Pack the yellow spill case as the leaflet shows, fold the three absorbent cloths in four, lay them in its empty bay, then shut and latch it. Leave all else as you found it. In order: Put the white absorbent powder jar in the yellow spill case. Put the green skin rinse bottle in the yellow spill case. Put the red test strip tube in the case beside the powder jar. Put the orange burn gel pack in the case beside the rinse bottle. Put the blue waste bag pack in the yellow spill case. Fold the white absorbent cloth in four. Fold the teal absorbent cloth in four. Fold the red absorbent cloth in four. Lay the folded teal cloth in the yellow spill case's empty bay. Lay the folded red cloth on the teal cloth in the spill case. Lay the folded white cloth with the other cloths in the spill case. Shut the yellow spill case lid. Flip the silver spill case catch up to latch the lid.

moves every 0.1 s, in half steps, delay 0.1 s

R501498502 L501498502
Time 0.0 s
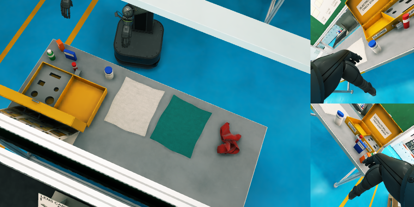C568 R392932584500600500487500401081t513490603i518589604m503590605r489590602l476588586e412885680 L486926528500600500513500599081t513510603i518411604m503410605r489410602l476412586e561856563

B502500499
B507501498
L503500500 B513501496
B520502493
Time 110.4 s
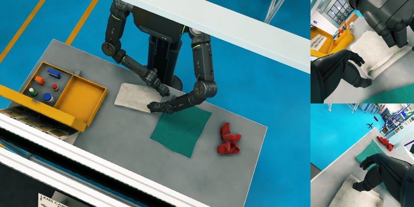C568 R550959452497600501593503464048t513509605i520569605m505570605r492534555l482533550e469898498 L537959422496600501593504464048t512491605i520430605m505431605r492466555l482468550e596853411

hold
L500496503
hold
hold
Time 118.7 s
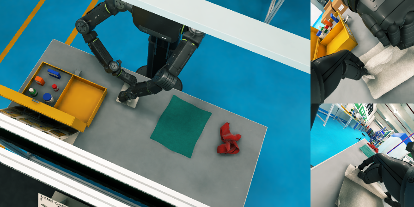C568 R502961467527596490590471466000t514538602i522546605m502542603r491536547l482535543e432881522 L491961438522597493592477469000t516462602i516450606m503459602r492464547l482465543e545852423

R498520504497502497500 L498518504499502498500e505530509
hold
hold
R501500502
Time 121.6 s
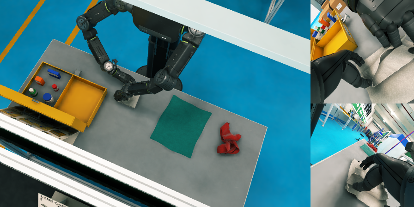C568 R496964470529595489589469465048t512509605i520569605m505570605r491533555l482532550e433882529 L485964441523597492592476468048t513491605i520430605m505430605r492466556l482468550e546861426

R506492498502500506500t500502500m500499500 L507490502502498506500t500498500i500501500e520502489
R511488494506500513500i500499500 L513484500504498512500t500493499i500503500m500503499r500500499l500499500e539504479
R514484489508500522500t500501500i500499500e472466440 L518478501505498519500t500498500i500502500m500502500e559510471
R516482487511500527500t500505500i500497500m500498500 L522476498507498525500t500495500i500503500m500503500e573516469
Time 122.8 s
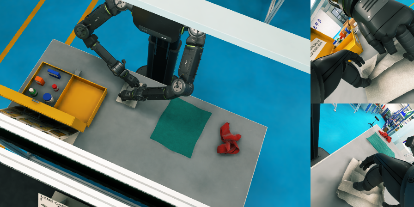C568 R501960466495600503593506464045t512511605i520568605m505568605r491533555l482532550e431878512 L492960440492600502595508470044t513489604i520432605m505432605r492466556l482467550e569868419

R513522494505500519500 L516522500505498516500
R507524497 L507524502
R501520502502500506500 L500520503
R488512507 L488512510
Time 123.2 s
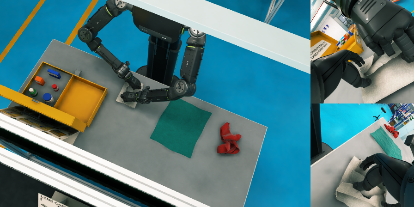C568 R503963465485599506592516464045t512511605i520568605m505568605r491533555l482532550e435882509 L494963440483598505594517471044t513489604i520432605m505432605r492466556l482467550e573870420

R474506513 L476506514
R465502518 L468500518
R463498517 L462496520
R461496519 L461496519
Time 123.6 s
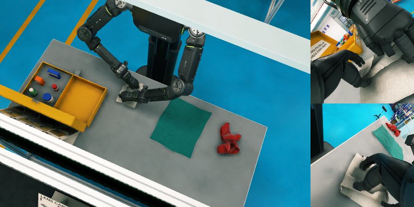C568 R499965466484598507592517465045t512511605i520568605m505568605r491533555l482532550e434881510 L490964442483598505594518471044t513489604i520432605m505432605r492466556l482467550e569871422

R461496519 L461494519
R461496519 L461496519
R461496519 L459494520
R459496520 L461494519
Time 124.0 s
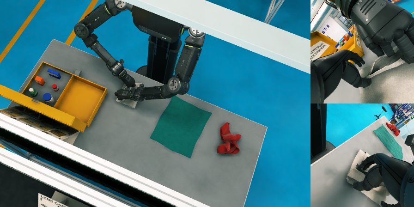C568 R492964469484599506592517464045t512511605i520568605m505568605r491533555l482532550e431878514 L483964445483598505594517471044t513489604i520432605m505432605r492466556l482467550e564872424

R461496519 L459494520
R463496517 L463496517
R467496516 L467496516
R476496512 L477496513
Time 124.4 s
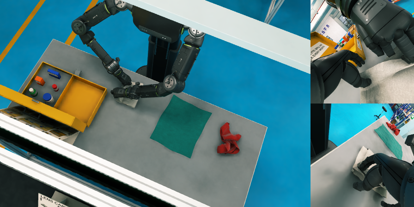C568 R486964472484599507592517465045t512511605i520568605m505568605r491533555l482532550e427875517 L477963447483598505594517471044t513489604i520432605m505432605r492466556l482467550e559873426

L489496509
hold
hold
hold
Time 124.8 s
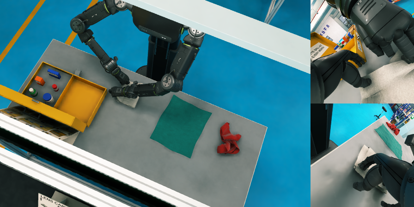C568 R483964473484599507592517465045t512511605i520568605m505568605r491533555l482532550e426873518 L474963448483598505594517471044t513489604i520432605m505432605r492466556l482467550e556873428

R497500503 L500494503
R489500506 L497486503
R477496513 L500472503
R470486517 L503460500
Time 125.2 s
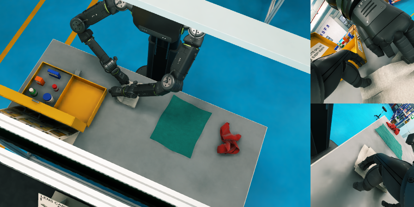C568 R482964473484599506592517465045t512511605i520568605m505568605r491533555l482532550e426872518 L474962448483598505594517471044t513489604i520432605m505432605r492466556l482467550e556873428

R471470515e479466515 L509450495
R480456511e477464513 L515448490
R492446506500502500500 L521448485
R497442503500504500500 L526452481500498500500
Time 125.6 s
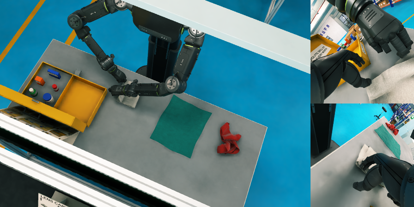C568 R478959475484599506592517464045t512511605i520568605m505568605r491533555l482532550e423868521 L475955447483598505594517471044t513489604i520432605m505432605r492466556l482467550e561872425

R502442496497512497500 L530456476500494497500
R505444491495522494500 L533462474499488493500
R508452488492530491500 L534466472500482490500
R510460487491536489500 L536472468498478488500
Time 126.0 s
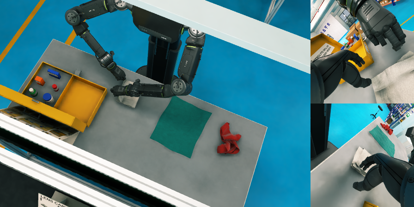C568 R478950474486599506589515458045t512511605i520568605m505568605r491533555l482532550e420864524 L479948443485599504595515474044t513489604i520432605m505432605r492466556l482467550e568870421

R511468486493538488500 L538476467497474487500
R513474484492540486500 L538480464499470486500
R513478482492540486500 L539484463497468484500
R512484483490540488500 L538486461497468484500
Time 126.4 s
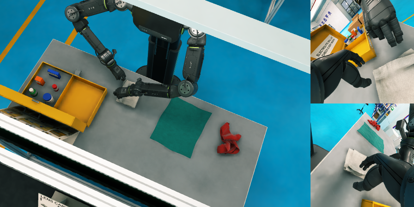C568 R480945472494600504579507440045t512511605i520568605m505568605r491533555l482532550e420862529 L485945438492600502599508488044t513489604i520432605m505432605r492466556l482467550e577872420

R511488486492532491500 L532492469497474487500
R508492491495524494500 L524494478498482491500
R506494495496514495500 L516498487498490494500
hold
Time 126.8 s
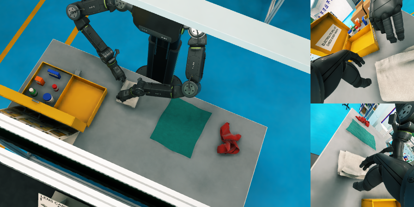C568 R481944469500600501568501427045t512511605i520568605m505568605r491533555l482532550e421864533 L490943433499600500600501502044t513489604i520432605m505432605r492466556l482467550e582873420

hold
hold
hold
R499498496501504502500t500501500 L507496497500494500500
R497496487501510502500 L516494487500490500500t500499500
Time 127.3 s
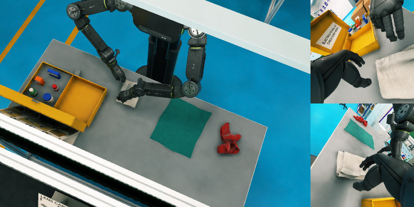C568 R481943469501600500567500426045t512511605i520568605m505568605r491533555l482532550e421864534 L490944432500600499600500503044t513489604i520432605m505432605r492466556l482467550e582873420

R489490470500522500500t500505500i500497500m500497500 L529490472500478500500t500494500i500503500m500503500r500500499
R485486456500532500500t500502500i500498500m500498500 L540486455500470500500t500498500i500502500m500502500
R480482444498538501500t500506499i500497499m500497499 L548484445500462500500t500495500i500503500m500503500
R478482438498542501500t500500499i500499500m500499500 L552482440500458500500t500501500i500501500m500501500
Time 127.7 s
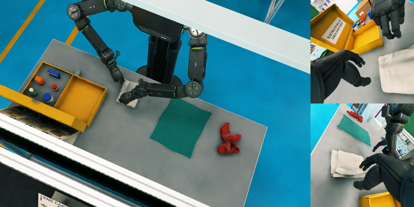C568 R479942464501600500558500418040t513514605i520566605m505566605r491533555l482532550e422865534 L494942428500600500599500514039t513486604i520434605m505434605r492466555l482467550e586873421

R478482435498544501500t500499500 L552484440500456500500
R477484434498544501500t500499500 L550484441500456500500t500501500
R477486434498544501500t500504500i500498500m500498500 L549488443500458500500i500501500m500501500
R476488432500542500500t500501500 L546490442498458501500
